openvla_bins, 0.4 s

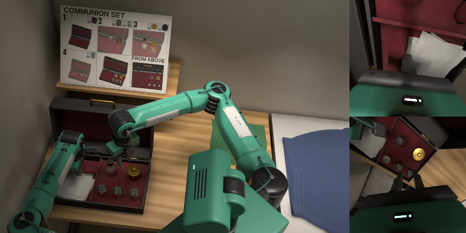R -185 160 1398, -6 66 75, 77 -45 46, 30. L -387 226 1550, -5 66 75, -11 74 -66, 0. Base. Camera 1355, 6 -66 -75

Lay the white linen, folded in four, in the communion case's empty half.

128 128 128 128 128 128 69 128 125 118 110 127 128 0 128 128 128
